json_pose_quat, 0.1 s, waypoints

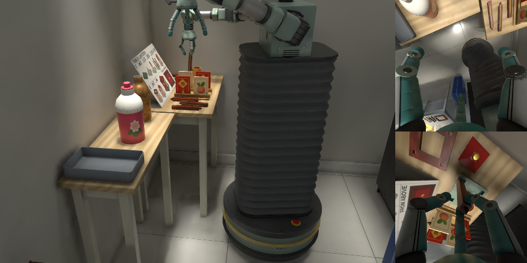R 448 -648 934, -1 0 -100, -98 20 1, 28, tips 0 -31 147, 16 8 150, -16 7 149. L 449 68 1202, 0 0 -100, 0 -100 0, 142, tips 0 82 147, 71 -41 147, -71 -41 147. Base. Camera 435 1537 1465, -1 -89 -45, -100 2 -2
{"right": {"position": [0.448, -0.648, 0.934], "rotation": [0.002, 0.633, -0.774, -0.002], "gripper": 0.028, "thumb": [0.000, -0.031, 0.147], "index": [0.016, 0.008, 0.150], "middle": [-0.016, 0.007, 0.149]}, "left": {"position": [0.449, 0.068, 1.202], "rotation": [0.001, -1.000, -0.001, 0.001], "gripper": 0.142, "thumb": [0.000, 0.082, 0.147], "index": [0.071, -0.041, 0.147], "middle": [-0.071, -0.041, 0.147]}, "base": [0.000, 0.000, 0.000]}

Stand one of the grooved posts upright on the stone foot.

{"right": {"position": [0.448, -0.649, 0.933], "rotation": [0.004, 0.631, -0.776, 0.000], "gripper": 0.013, "index": [0.009, 0.006, 0.147], "middle": [-0.010, 0.006, 0.147]}, "left": {"position": [0.448, 0.069, 1.202], "rotation": [0.000, -1.000, 0.000, 0.001]}}
